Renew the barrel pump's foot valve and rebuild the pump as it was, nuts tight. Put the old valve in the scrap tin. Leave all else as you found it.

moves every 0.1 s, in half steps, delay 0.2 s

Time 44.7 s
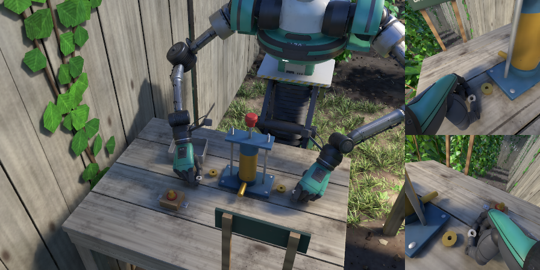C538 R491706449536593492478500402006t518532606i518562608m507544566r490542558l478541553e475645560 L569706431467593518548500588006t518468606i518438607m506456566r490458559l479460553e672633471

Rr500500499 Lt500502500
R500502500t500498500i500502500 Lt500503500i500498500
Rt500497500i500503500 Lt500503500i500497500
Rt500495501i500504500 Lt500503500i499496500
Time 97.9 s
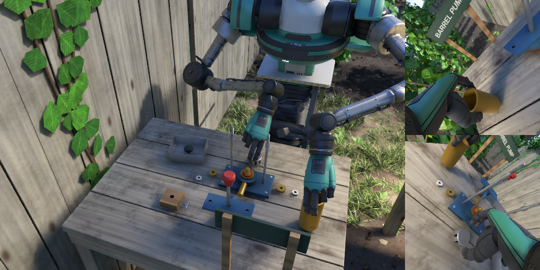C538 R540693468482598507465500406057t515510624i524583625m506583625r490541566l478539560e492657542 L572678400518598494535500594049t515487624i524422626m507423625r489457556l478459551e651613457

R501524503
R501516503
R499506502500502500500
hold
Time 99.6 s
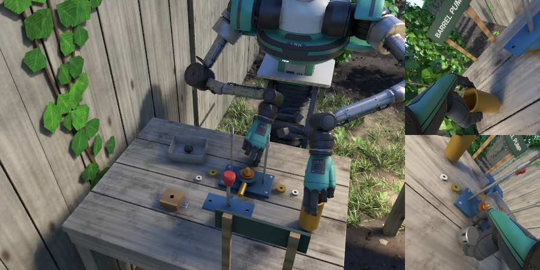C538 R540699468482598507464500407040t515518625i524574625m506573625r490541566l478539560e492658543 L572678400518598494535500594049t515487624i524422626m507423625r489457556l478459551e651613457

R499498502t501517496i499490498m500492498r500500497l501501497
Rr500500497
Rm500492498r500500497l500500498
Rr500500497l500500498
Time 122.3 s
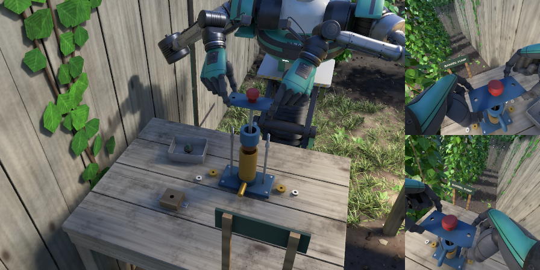C538 R517625450538591485465499406035t515511625i515578625m506545562r490543556l478542551e470627542 L546624439461591512534501594034t516487624i516420625m506455563r489457556l478458551e656605457

R499528502 L503528499
R500528500 L503528499
R498532499 L503532499
R497538501 L501538498
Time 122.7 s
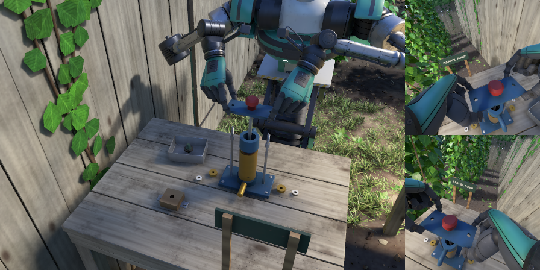C538 R517631450538591486466499406035t515511625i515578625m506545562r490543556l478542551e470630544 L546630440461591512533501594034t516487624i516420625m506455563r489457556l478458551e656608458

R499552502 L500552500
R499562502 L502564501
R499554502 L503556499
R497540501 L503540499
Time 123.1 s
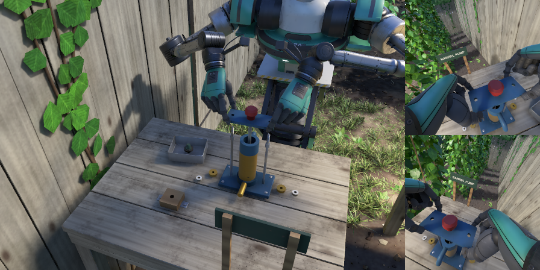C538 R517640450538591486466499406035t515511625i515578625m506545562r490543556l478542551e470633548 L546640439461591512533501594034t516487624i516420625m506455563r489457556l478458551e657612458

R497526501 L503528499
R497520501 L500520500
R497512501
L503506499
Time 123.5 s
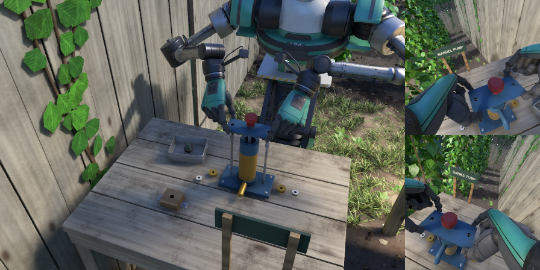C538 R517648450538591486466499406035t515511625i515578625m506545562r490543556l478542551e470636551 L546647439461591512533502594034t516487624i516420625m506455563r489457556l478458551e658615459

hold
hold
R499514502 L501514498
R499526502 L501526498
R499530502 L502532501
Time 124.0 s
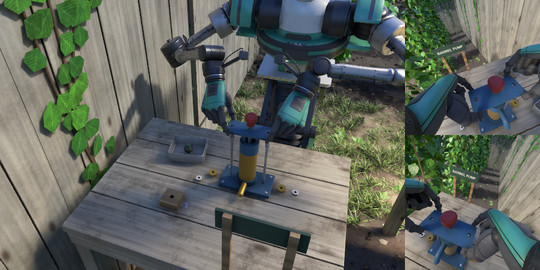C538 R517649450538591486466499406035t515511624i515578625m506545562r490543556l478542551e471636552 L546648439461591512533502594034t516487624i516420625m506455563r489457556l478458551e658616459

R497528501 L502530501
R497524501 L503524499
R500518500 L503518499
hold
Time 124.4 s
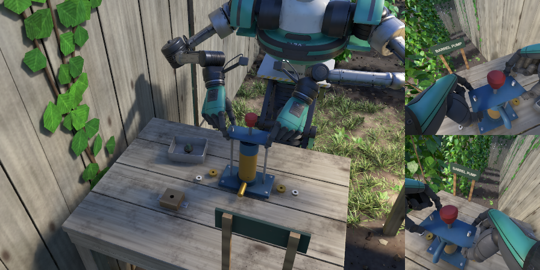C538 R517655450538591486466499406035t515512624i515578625m506545562r490543556l478542551e471638554 L546654439461591512533502594034t516487624i516420625m506455563r489457556l478458551e659619460

hold
R497502501
hold
Rt499517498i502483497 Lt501483498i501517498
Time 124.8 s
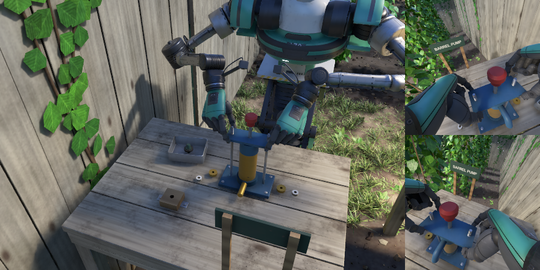C538 R517656450538591486466499406035t515511625i515579625m506545562r490543556l478542551e471638554 L546656439461591512533502594035t516487624i516419626m506455563r489457556l478458551e659619460

Rt500506500i501494500 Lt500494500i500506500
Rt500499500i500501500 Lt500501500i500499500
Rt500499500 L500502500t500501500i500499500
R499502502t500498500i500501500 Lt500501500i500498500
Rt500498500i500502500 Lt500502500i500498500
Rt500495500i500506500m500500502r500499501l500499501 Lt500506500i500495500m500500502r500501501l500501501
Rt500495500i500508500m500499506r500500503l500498504 Lt499506500i499494500m500501506r501503503l500500503
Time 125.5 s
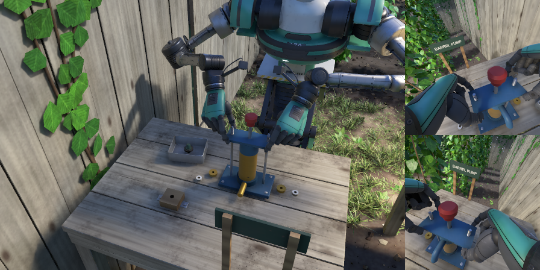C538 R516657450538592486466499406038t515509625i515581626m506545562r490543556l478542551e471638554 L546656439461591512533502594038t516489625i516417626m506455563r489457556l478458551e659619460

Rt500497500i500505500m500498507r500498506l500499503 Li499496500m500502507r500502506l500501503
Rm500499507r500499503l501498503 Lt499501500m500501507r500501505l501502506
R500496500t500501500m500500506r500497504l501499504 L502496501m500500506
R500480500r500498504 L502482501r500500502l500500503
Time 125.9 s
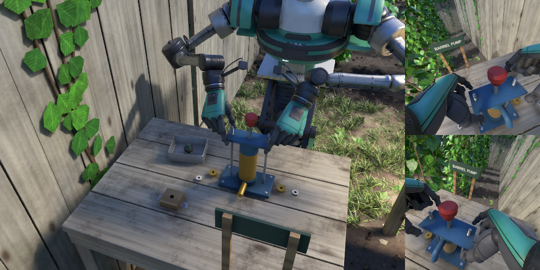C538 R516657450538592486466499406046t515504625i515588626m506543569r490541560l478540555e471638554 L546656439461591512533501594046t516495625i515411626m506457569r490460560l478459554e659619460

R500464500l500501503 L500464500r500500502l500500502
R502452501m500500501r500500502l500500502 L498452499r500500502
R502450501r500501501e493480486 L500448500r500500502
R500460500r500501501 L500460500r500500502l501500501
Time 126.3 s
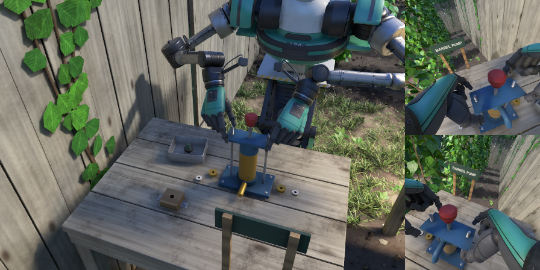C538 R516652450538591486466499406045t515505625i515588626m506543574r490539565l478539559e471637552 L546651439461591512533501594046t515495625i515411626m506457574r490460564l478461558e658617459

R500476500 L500476500
R500488500 L500488500
hold
hold
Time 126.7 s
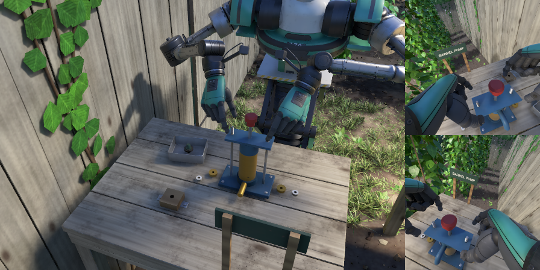C538 R517644450538591486466499406045t515505625i515588626m506543574r490540566l478539560e470634550 L546644439461591512533501594046t515495625i515411626m506457574r490460566l479461560e658614459

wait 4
R501500498
hold
hold
hold
Lt500501500i500499500
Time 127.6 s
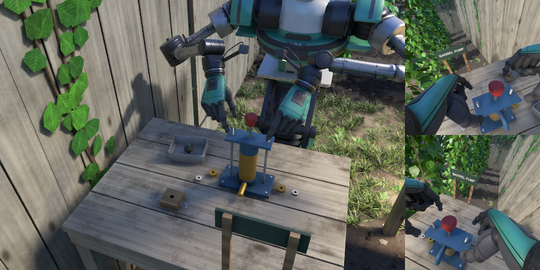C538 R517644450538591486466499406045t515505625i515588626m506543574r490540566l478539560e470634550 L546644439461591512533501594046t515495625i515411626m506457574r490460566l479461560e658614459

Lt500504500i500495500
Lt500510500i500489500
Lt500514499i500486498
Lt500513498i500489498
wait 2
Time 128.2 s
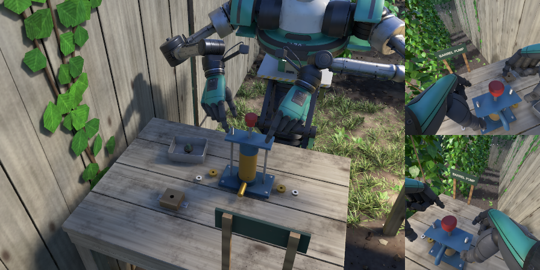C538 R517644450538591486466499406045t515505625i515588626m506543574r490540566l478539560e470634550 L546644439461591512533501594064t515507624i515399625m506457574r490460566l479461560e658614459

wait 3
Ri500501500
Rt500497500i500504500
Rt500492500i500510500
Rt500486499i500514499
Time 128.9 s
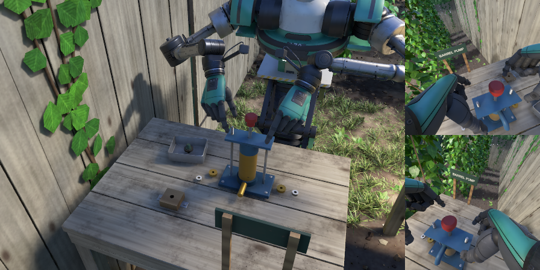C538 R517644450538591486466499406046t515505625i515589626m506543574r490540566l478539560e470634550 L546644439461591512533501594072t515512623i515394624m506457574r490460566l479461560e658614459

Rt500486498i500513498
hold
hold
hold
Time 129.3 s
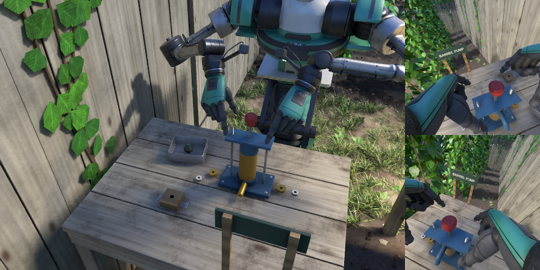C538 R517644450538591486466499406068t515491624i515604624m506543574r490540566l478539560e470634550 L546644439461591512533501594072t515512623i515394624m506457574r490460566l479461560e658614459

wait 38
R481498507t500506502i500498501 L518498495t500494502i500507502
R460498514t500513502i500493502 L538498486t500487502i500512502
R438510519500498500500t500515500i500489501 L559510479500502500500t500485500i500516498
R429530518500496500500t500512497i500488501 L570528474500504500500t500488497i500512495
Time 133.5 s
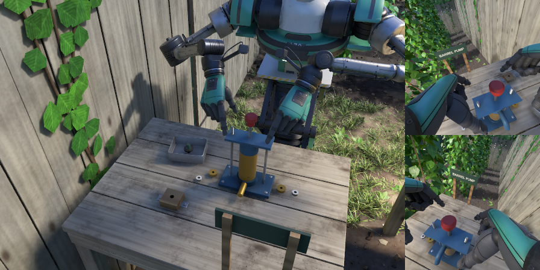C538 R515644451538591486466500406070t515489623i515605624m506543574r490540566l478539560e469634551 L548643439461591512533501594070t515511623i515396624m506457574r490460566l479461560e659614459

R439560506500494500500t500509492i500488495 L558560480501508498500t500491492i500510488
R458586494502494501500t500511484i500488487 L538588486501510498500t500490486i501511485
R467600488502492501500t501509486i501488483 L525602487501510498500t501490485i502511488
R469602485501492503500t500511490i501490488 L524602489499510497500t501489490i501510494
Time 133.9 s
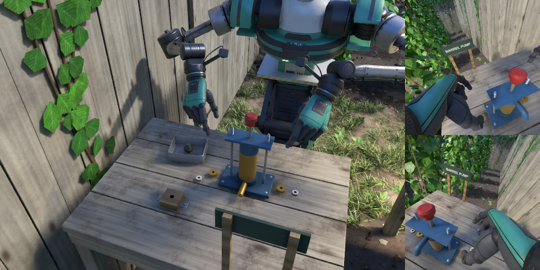C538 R501653454538592487470500405042t516508619i515587623m506543574r490540566l478539560e467632562 L561653434463592514537501593040t515492619i515417617m506457574r490460566l479461560e673617466

R471600486501492503500t501511496i501490494 L523600491499510497500t501488495i501509499
R474600488501494503500t501510499i501490499 L522600492499510497500i501505500
R480600490499494502500t501502500i501495500 L518602495498508499500t500498499i500504500
R484598492499496502500t500499500i501496500 L512598496500506500500t500501500i500502500
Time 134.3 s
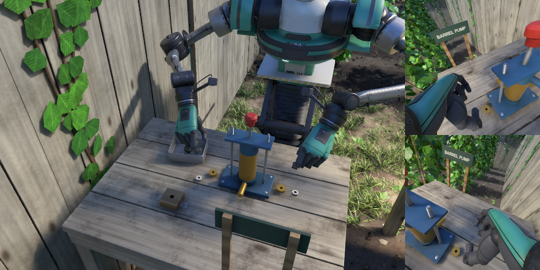C538 R495673451538592491475500403023t516520607i516574608m506543574r490540566l478539560e469637563 L566672432465592516543500590022t516480607i517429608m506457574r490460566l479461560e676621469

R491584496i500498500 L508582498t500501500
R497566498499500502500t500502500 L504564500t501497500
R500544500t500500499 L502542501t500499499i500502499
R500524500t500503499i501496499m500500499r500500499l501500499 L500524500t500496499i501506498m500500499r500500499l500500498
